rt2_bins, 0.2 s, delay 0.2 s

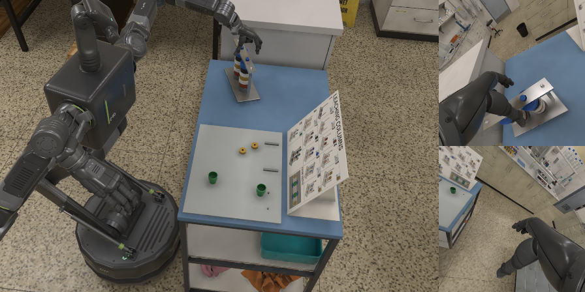R 301 -399 427, 0 0 -100, 100 0 0, 96, tips 15 -12 123, 21 106 124, 4 106 125, -13 107 122, -28 104 102. L 385 585 216, 1 0 -100, -85 -52 -1, 84, tips 15 3 124, 23 -94 127, 6 -96 126, -10 -40 66, -22 -39 60. Base. Camera 708 -855 1283, -18 63 -76, 95 32 3

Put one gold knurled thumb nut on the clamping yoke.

0 128 128 128 128 128 128 0 128 128 128 128 128 128 128 128 128 128 128 128 128 128 128 144 95 126 128 128 116 99 128 124 128 128 135 128 128 134 128 128 128 128 128 128 128 128 128 128
